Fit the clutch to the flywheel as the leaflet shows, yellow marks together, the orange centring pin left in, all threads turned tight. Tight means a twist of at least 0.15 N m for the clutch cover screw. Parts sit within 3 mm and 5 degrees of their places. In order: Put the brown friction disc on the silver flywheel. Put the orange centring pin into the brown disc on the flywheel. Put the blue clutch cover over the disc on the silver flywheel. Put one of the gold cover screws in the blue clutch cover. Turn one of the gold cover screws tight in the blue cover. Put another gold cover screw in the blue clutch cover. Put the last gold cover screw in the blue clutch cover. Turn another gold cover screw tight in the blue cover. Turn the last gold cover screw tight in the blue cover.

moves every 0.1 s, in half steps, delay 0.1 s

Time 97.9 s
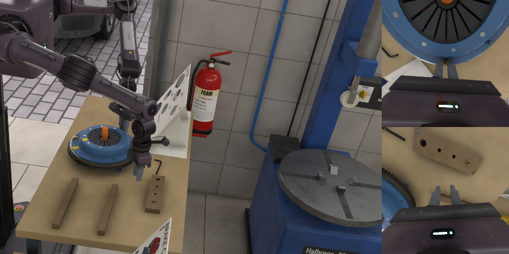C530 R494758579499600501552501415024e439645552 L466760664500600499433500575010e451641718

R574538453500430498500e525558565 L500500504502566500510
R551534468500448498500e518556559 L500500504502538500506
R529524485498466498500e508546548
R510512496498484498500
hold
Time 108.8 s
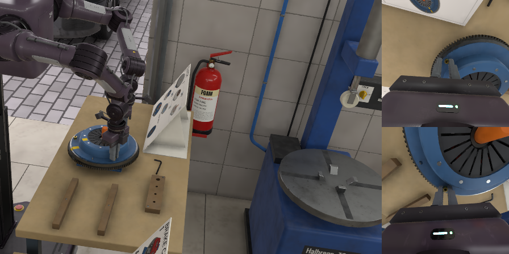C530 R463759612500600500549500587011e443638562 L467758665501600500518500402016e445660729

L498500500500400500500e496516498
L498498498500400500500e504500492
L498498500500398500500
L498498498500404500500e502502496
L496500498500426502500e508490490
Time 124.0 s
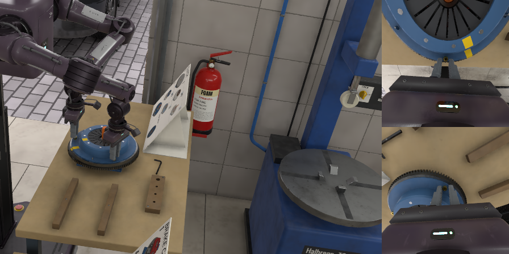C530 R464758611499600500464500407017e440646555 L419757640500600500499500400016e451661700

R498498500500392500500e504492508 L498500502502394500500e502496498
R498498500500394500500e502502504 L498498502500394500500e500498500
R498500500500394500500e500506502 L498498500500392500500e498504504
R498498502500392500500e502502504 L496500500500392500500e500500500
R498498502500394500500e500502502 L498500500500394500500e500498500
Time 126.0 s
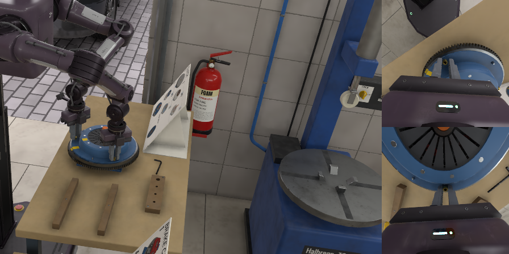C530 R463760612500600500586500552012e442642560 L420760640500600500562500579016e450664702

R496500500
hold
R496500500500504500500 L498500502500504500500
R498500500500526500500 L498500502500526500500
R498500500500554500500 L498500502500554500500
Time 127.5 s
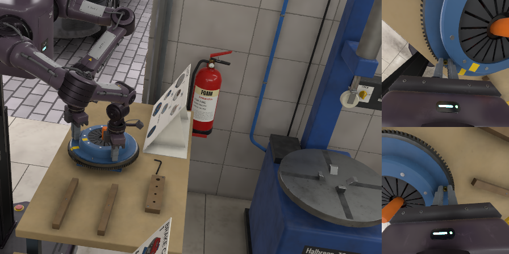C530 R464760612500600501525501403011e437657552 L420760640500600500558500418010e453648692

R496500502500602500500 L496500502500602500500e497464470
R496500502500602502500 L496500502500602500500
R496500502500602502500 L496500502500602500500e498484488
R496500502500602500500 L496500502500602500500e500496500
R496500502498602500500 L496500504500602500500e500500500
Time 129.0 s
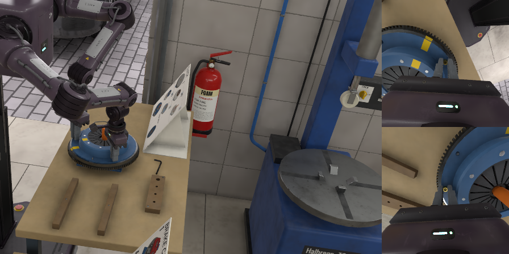C530 R463760612501600500459500591011e433666550 L420760640500600500429500571010e452640685

R498500500500566500510 L498500504500564500510
R498500500500536500506 L498500504500536500506
hold
hold
R498500502500500500500
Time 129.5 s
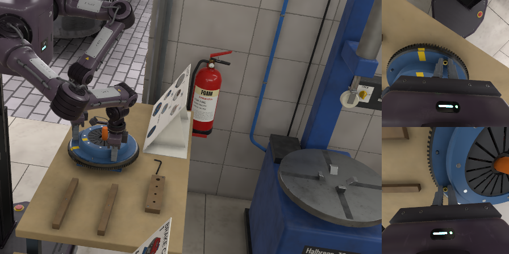C530 R463760612501600500498500600011e433667550 L420760640499600500463500593016e452639684

hold
R496500504
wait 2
R498492500500484500500 L494490502500486500500
R500484498500464500500e512472500 L492482502500464500500
R502486498500434500500e518458503 L494486502500434498500
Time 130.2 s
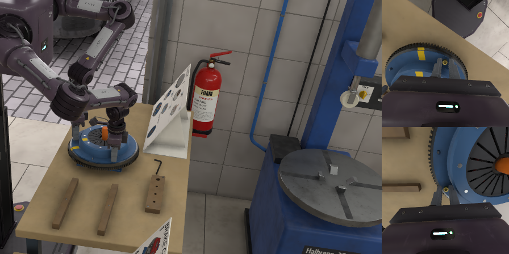C530 R463760612500600500494500600017e432666550 L420759640499600500459500591016e452639685

R502492498498406500500e516464507 L496496500500408498500
R498496502500394500500e512474509 L496500500500396500500
R498498502500394500500 L498500502500392500500
R498500500500394500500 L498500502500392500500
R498500502500392500500 L498500502500394500500
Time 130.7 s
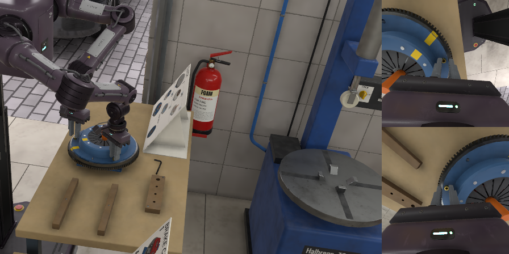C530 R464758611500600500421500561017e436657550 L419758640500600500404500529016e453647692

R498498502500392500500 L498498502500394500500
R498498502500394500500 L498498500500394500500
R498498500500394500500 L498500500502392500500
R498498500500394500500 L498500502502394500500e495528514
R498498500500392498500 L498500502500394498500
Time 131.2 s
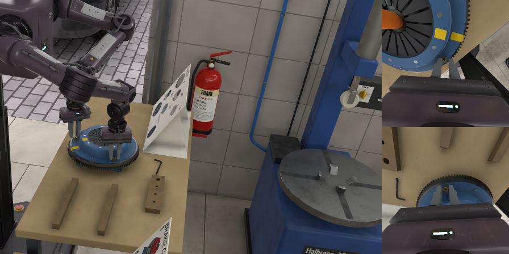C530 R464758611500600500407500463017e438652552 L419758640500600500426500432016e452657698

R498498502500394500500e511472518 L498500500500394498500
R498498502500394500500 L498500500500392500500e498506504
R498498502500394500500 L498500502500392500500e500500500
R496500500500392500500 L498498502500394500500e500498498
R498498500500392500500e502496504 L498498500500394500500e500498500
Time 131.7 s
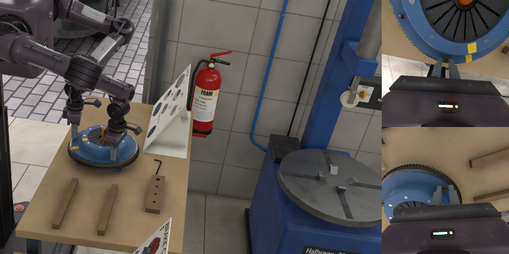C530 R464758611500600500484500401017e441645556 L419758640500600500520500402016e451662701

R498498500500394500500e498506498 L498498500500394500500e502492496
R498500500500394500500e500504500 L498498500502392500500e500502500
R500498500500394500500 L498498502502392500500e500502502
R498498500500394500500e502498504 L498500502500394500500e500500504
R498498502502392500500e498508496 L498500502500394500500e500498502
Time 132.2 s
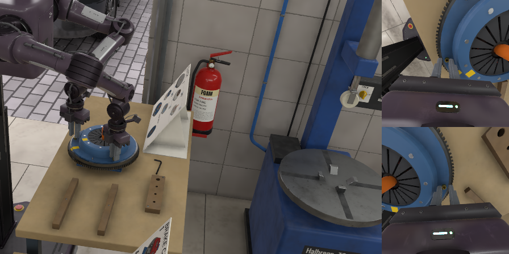C530 R464758611500600500576500436017e441643558 L419758640500600501595500468016e451662700

R498500502500392500500e500504500 L496500502500392500500e500498502
R498498502500394500500e502506504 L498498500500394500500
R498498502500398500500 L498498500500398500500
R496498504500424500500 L502500500500424500500
R494500508500454500500 L504502502500454500500
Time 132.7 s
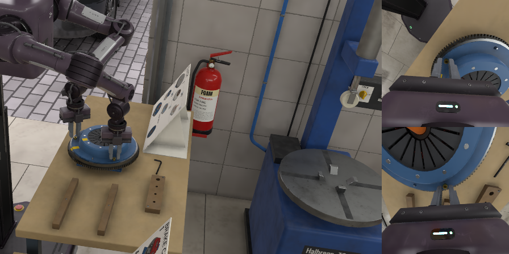C530 R464758611500600500595500532017e441643558 L419758640500600500577500563016e450664702

R496508506500478500500 L504508502500478500500
R498514502 L500514502
L498510500
R498502500500500500500 L498502500500500500500
hold
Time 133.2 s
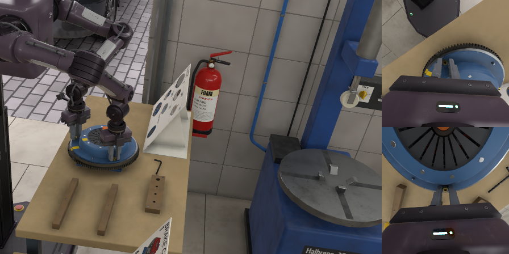C530 R463760612500600500586500552017e442643560 L420760640500600500562500578016e449667703

R496498500500500500483 L498500502500500500483
hold
hold
hold
L498498500
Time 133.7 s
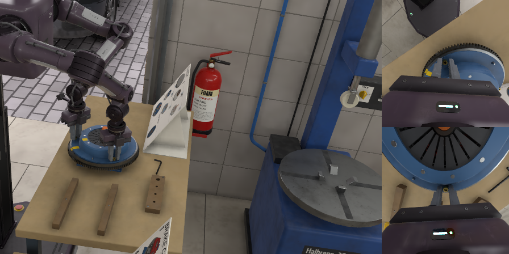C530 R463760612500600500586500552013e442643560 L420760640499600500562500579016e449667703

L498498502
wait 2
R498498500500504500500 L498498502500504498500
R498500500500526500500 L498498502500526498500e504486494
R498500500498554500500 L498500502500554500500
R498500500498578500500 L498500502500578500500
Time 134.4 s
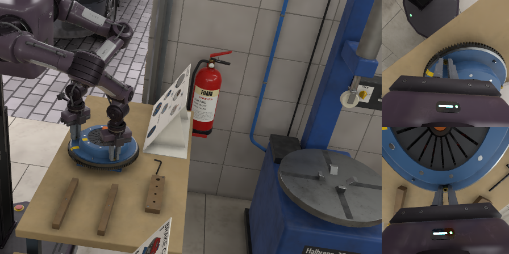C530 R463760612500600500592500539012e442644559 L420760640500600500573500569010e450665702

R498500500500594500500 L498500502500594500500e509470486
R496500500500600500500 L498500502500600500500
R496500500500602500500 L498500502500602500500
R496500500500604500500 L498500502500602500500e507464480
R496500500500604500500 L498500502500602500500
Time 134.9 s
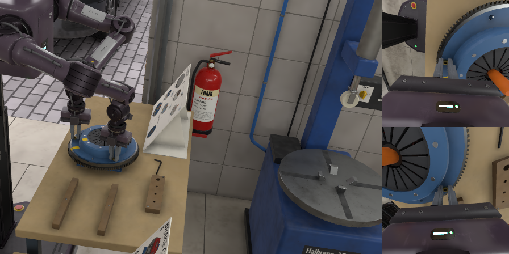C530 R463760612500600500591500459012e440651555 L420760640500600500600500494010e452659699

R496500500500602500500 L498500502500604498500
R496500500500602500500 L498500502500604498500
R496500500500602500500 L498500502500602500500e501466476
R496500500500602502500 L496500502500602500500
R496500500500602502500e494522500 L496500502500602500500
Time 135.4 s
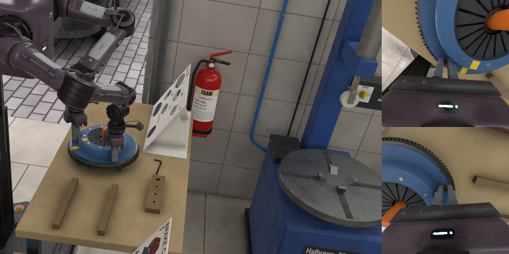C530 R464760612500600500515500401012e436658551 L420760640500600500549500413010e453649692

R496500502498602500500 L496500502500602500500
R496500502498604500500 L496500502500604500500e495460470
R496500502500604500500 L496500502500604500500e497478478
R496500502500602500500 L496500502500602500500e498490492
R496500502500602500500e496516500 L496500504500602500500e500500504
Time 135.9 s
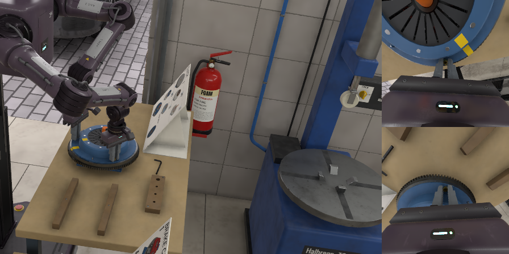C530 R464760612500600500425501434012e434664550 L420760640500600500454500411010e452640685

R496500502500602500500e502498504 L496500504500602500500e500500504
R496500502500602500500 L496500504500602500500e500500502
R496500502500602500500e502500504 L498500504500602500500e502502508
R496500502500602500500 L498500504500602500500e500498502
R496500502500602502500e502498506 L498500504500602500500e500502504
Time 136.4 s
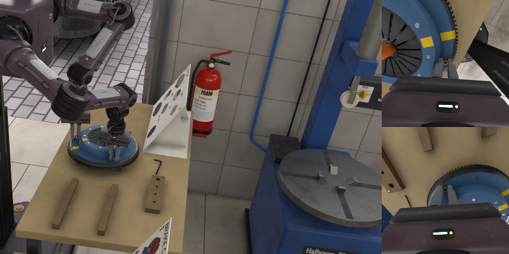C530 R463760612501600500403501526012e433666550 L420760640500600500401500490010e452640685

R496500502500602502500e504496506 L498500504500604500500e504508512
R498500502500602500500e502500504 L498500504500602500500e500502506
R498500502500600500500e502498502 L498500504500598500500e498504506
R498500502500584500500 L498500504500586500500e500498500
R498500502500564500510 L498500504500566500510
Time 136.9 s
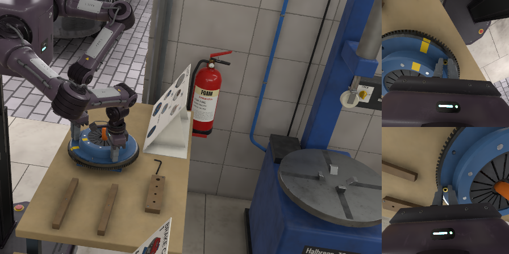C530 R463760612500600500475500597012e433666550 L420760640500600499442500582010e452640685

R498500502500536500505 L498500504502536500506
R498500500500512500500
R498498504 L498500504500500500500
hold
hold
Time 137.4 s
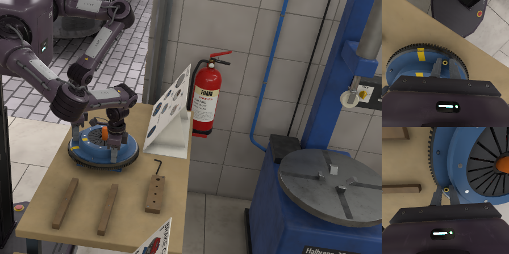C530 R463761612500600500499500600016e433667550 L420760640500600500463500593016e452639684

hold
hold
R500490500500484500500 L494490500500484500500
R502482498500464500500 L492482502500464500500
R500484498500434500500e508476498 L492486502500434500500
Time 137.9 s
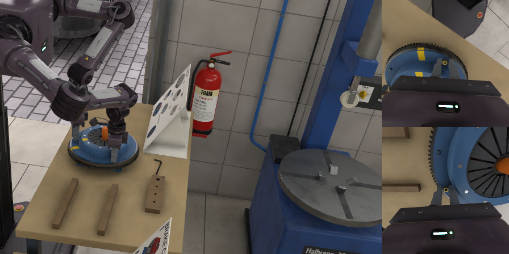C530 R464760612500600500493500600017e433667550 L420759640499600500458500591016e452639684

R498492498500406500500e510474502 L494496500500408500500
R500498500500396498500e510478506 L498500502500396498500
R498500502500394500500 L500500502500394498500
R498498502500394500500 L500498500500394500500
R498498502500394500500 L498498502500394500500
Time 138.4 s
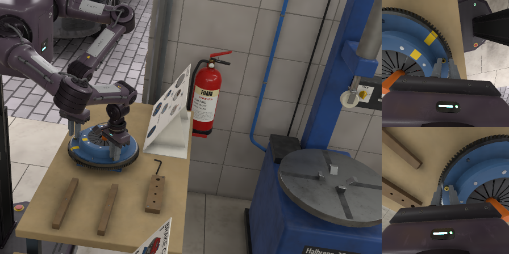C530 R464758611500600500421500561017e435661550 L419758640500600500404500529016e453646691

R498498502500392500500e510474508 L496500502500392500500
R498498502500392500500 L498500502500392500500
R498498502500394500500 L498500500500394500500
R498498500500394500500e510470510 L498500500502394500500
R498498500500394500500 L498500502502394500500
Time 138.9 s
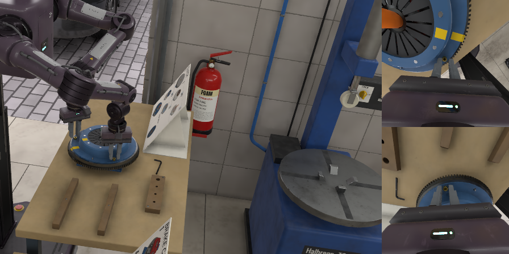C530 R464758611500600500407500463017e437655552 L419758640500600499426499432016e452657698

R498498502500394500500 L498500502500394498500
R498498502500392500500 L498498502500392498500e496512506
R498498500500394500500 L498498502500392500500e500498500
R498498500502394500500 L498500500500394500500e502494498
R498498500502394500500 L498500500500394500500e500498498
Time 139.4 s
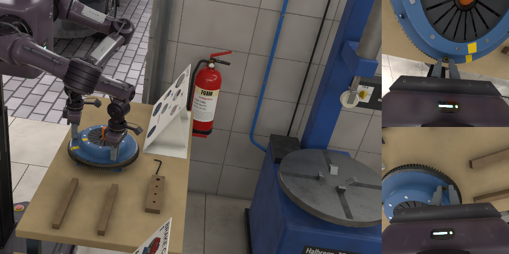C530 R464758611499600500484500401017e440647555 L419758641500600500521500402016e451662701

R498498502500394500500e504488510 L498498500500394500500e500496498
R498500502500392498500e502502504 L498498502500394500500e500496500
R498500502500394500500e502500504 L498498502500394500500e498504504
R498498500500394500500e500502502 L498500500500392500500e500500502
R500498500500392500500e500500502 L498500500500392500500e500500500
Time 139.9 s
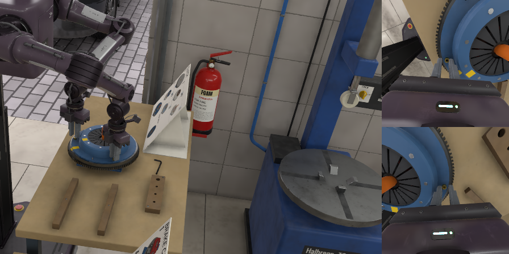C530 R464758611499600500577500436017e441643557 L419758640500600500594500467016e451662701

R498500500500394500500e500502502 L498498500500394500500e500498500
R498498502500394500500e500504500 L498498502500394500500e498506506
R498498502500398500500e502502504 L498500502500398500500
R496498504500424500500 L502500502500422502500
R494500508500452500500 L504500502500452502500
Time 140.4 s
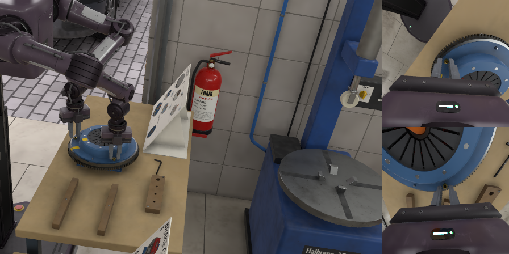C530 R464758611500600500595500531017e441643557 L419758640500600500578500563016e450664701

R494508506500478500500 L504508500500478500500
R496514502500494500500 L500516500
R498510500
hold
R498498500
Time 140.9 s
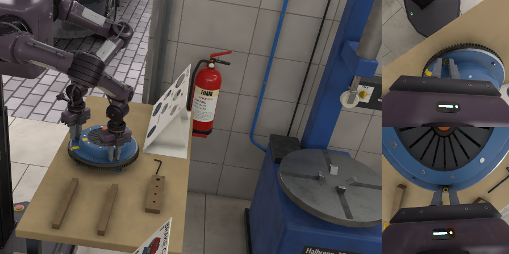C530 R463760612500600500586500552017e442644559 L420760640499600500562500579016e450667703

R498498500500500500483 L498500502500500500483
hold
hold
hold
hold
hold
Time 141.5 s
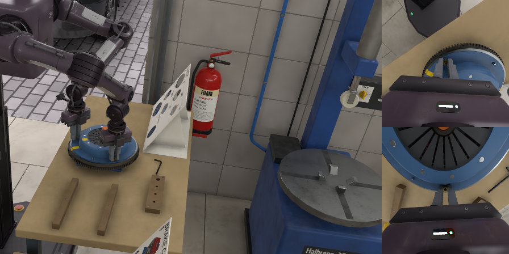C530 R463760612500600500586500552011e442644559 L420760640499600500562501579011e449667703

R496500500500504500500 L498500502500504498500
R496500500500526500500 L498500502500528498500
R496500500498552500500 L498500502500556500500
R496500500498576500500 L498500502500580500500e507472484
R496500500500592500500 L498500502500598500500
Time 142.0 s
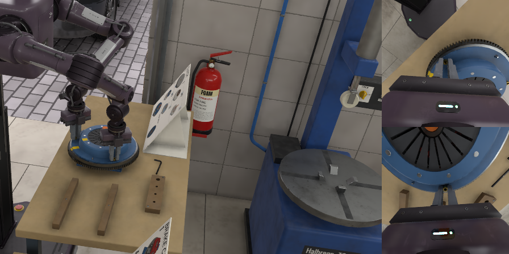C530 R463760612500600500594500533011e441645558 L420760640500600500577500563010e450665702

R496500500500598500500 L498500502500606500500
R496500502500600500500 L498500502500608500500
R496500502500602500500 L498500502500606498500e507464478
R496500502500602500500 L498500502500606498500
R496500502500600500500 L498500502500606500500
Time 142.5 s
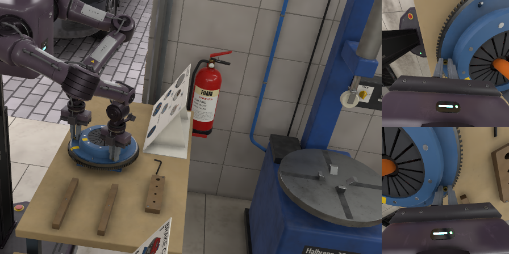C530 R463760612500600500583500444011e439653554 L420760640500600500595500470010e452656697

R496500502500600500500 L498500502500606500500e503462476
R498500502500600500500 L498500502500608500500
R498500502500600500500e494520498 L496500502500608500500
R498500502500600500500 L496500502500606500500
R498500502500600500500 L496500502500606500500e497464468
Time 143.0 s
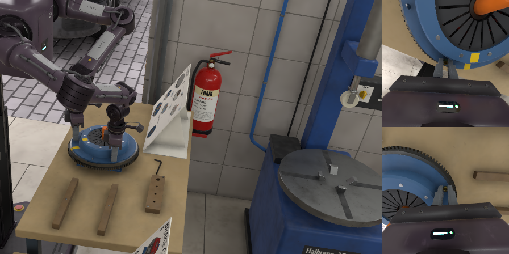C530 R463760612500600500501500400011e436660552 L420760640500600500522500403010e453646689

R498500500500600500500 L496500502500606500500e497476480
R498500500500600500500 L496500502500608500500e498488492
R498500500500600500500 L496500504500608500500e500498500
R498500500500600500500e496518500 L496500504500608500500e502498504
R498500500500598500500e502500504 L496500504500606500500e500498504
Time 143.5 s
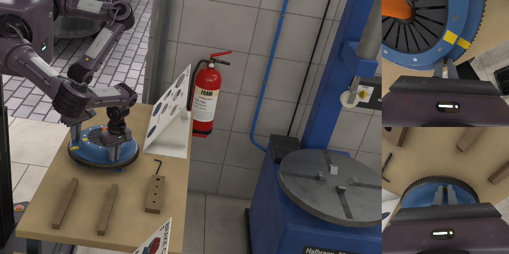C530 R463760612500600501418500443011e433666550 L420760640500600500428500431010e452641684

R498500500498600500500 L496500504500606500500e500498504
R498500500498600500500e500504504 L498500504500606502500e500502506
R496500500500598500500e502494504 L498500504500608502500e502504508
R496500500500584500500 L498500504500608500500e502506504
R496500502500564500500e502502504 L498500504500604500500e500498500
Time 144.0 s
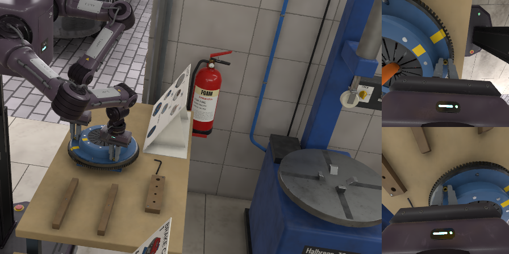C530 R463760612501600500406500533011e433666550 L420760640500600499404500526010e452640685

R498500502500536500500 L498500504500588500500e500498500
Re506492504 L498500502500568500500e504506506
L496500502500540500500
hold
R498500502500500500500
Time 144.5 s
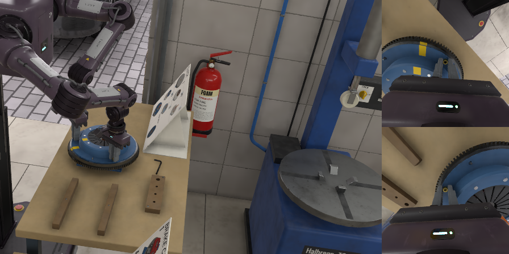C530 R463760612500600500420500560012e433665550 L420760640500600500445500583012e452641685

hold
hold
R498500502500500500510 L496500502500500500510
R498500502500500500504 L496500502500500500504
hold
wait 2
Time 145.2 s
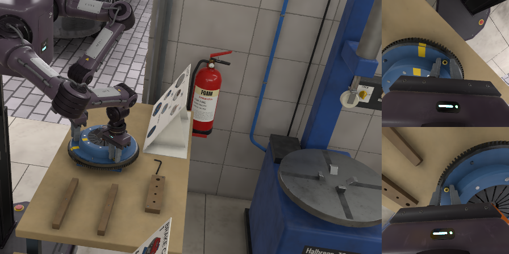C530 R464760611501600500420500561021e433665550 L420761640500600500446500584022e452641685

hold
R494498506 L498496502
R496496504 L496494502
R500484502 L496486500
R500468500e506478498 L494470500
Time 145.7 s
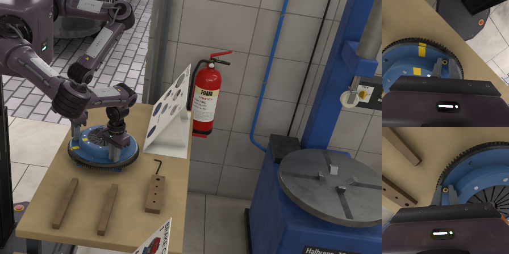C530 R463760612500600500420500560016e433665550 L420760640500600500446500584016e452640685

R500458488498496498500e508458492 L496458510500498500500
R495450476498488494500e499450478 L507452524500492498500
R488454454496476490540e484450459 L522458543502484494540
R483468429491462484540 L535472567502478488540
R480478409489452480540 L544484584501472486540
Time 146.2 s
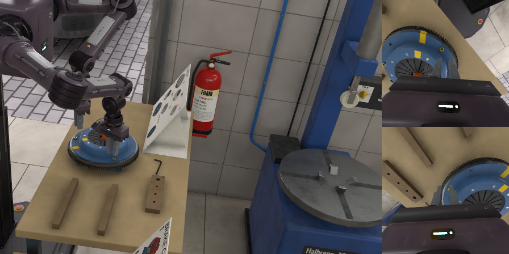C530 R462749604507600498413507548016e432654544 L423749647503600500439502579016e452632692

R478484401487448479540 L548490592499468486540
R476486397483446479540 L550492596499468484538e489504619
R476484399479446481500 L550490598497468484500e474532645
R478484407479450481500 L550492598497468484500e454544656
R481486419479458483500 L552492598497468484500e434544649
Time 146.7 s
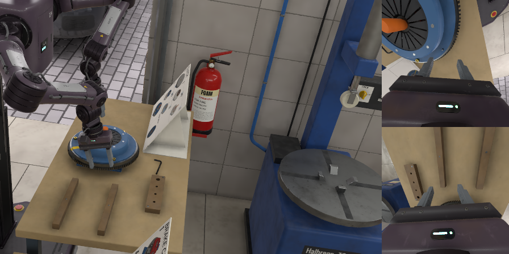C530 R456744575528596492404528498060e409647522 L438746673517598502419513557059e449631722

R485490439484470489500 L552492596495468484500e412542642
R491494464492482494500 L552492596495468482500e395544628
R495498486496490496500 L552492598495470482500e380542611
R500498496 L554492600493470482500
L548492590493472484500
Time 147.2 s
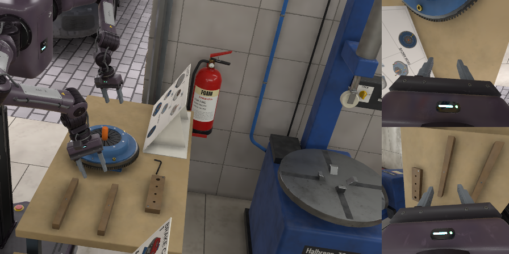C530 R453743564538592489410535475060e388646514 L453744699531595505409529529059e423643760

L537492571493476486500
L524494547496484490500
L513496521498492496500
L504498506
L500498502500500498500
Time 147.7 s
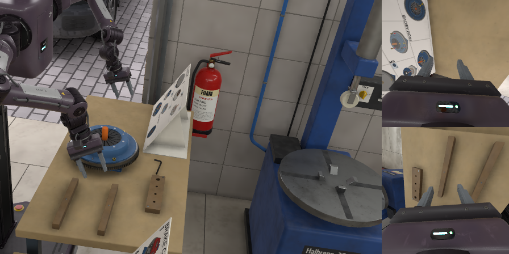C530 R453742564538592489410535475060e388646514 L461742713538592506408537513059e404644770

hold
hold
hold
hold
R498500500
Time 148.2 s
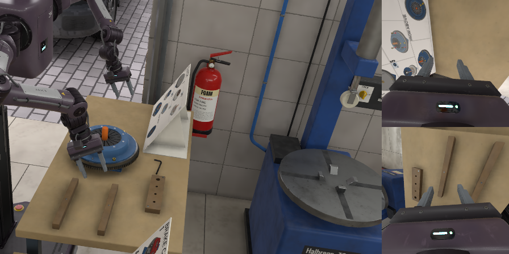C530 R453742564538592489410535475060e388646514 L461742714539592506408538513059e403644771

hold
hold
hold
hold
hold
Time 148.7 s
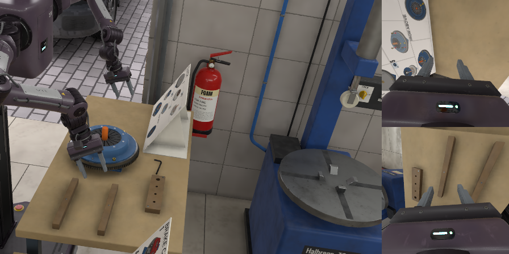C530 R454743564538592489410535475060e388646514 L461742714539592506408538513059e403644771

done
